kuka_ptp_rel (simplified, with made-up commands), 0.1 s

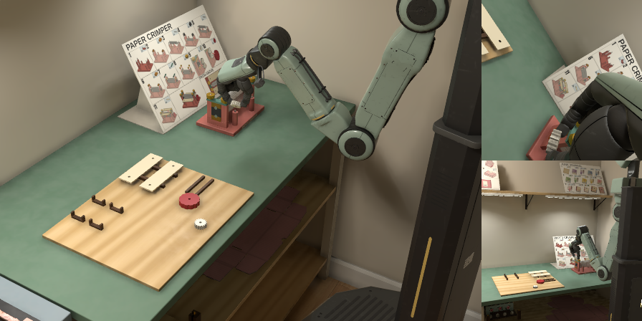R joints -25 10 130 -17 -101 -13, 536 148 167, 12 -29 -95, 92 38 0, 11, tips 19 35 148, 21 77 150, 8 54 76, -14 52 67. Torso joints 637. Base. Camera -651 1392 1099, 57 -61 -55, -72 -69 3

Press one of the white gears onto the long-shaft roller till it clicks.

PTP_REL {A1 4.44, A2 1.61, A3 -0.55, A4 4.64, A5 -1.16, A6 -0.45}
GRIP(0.0)
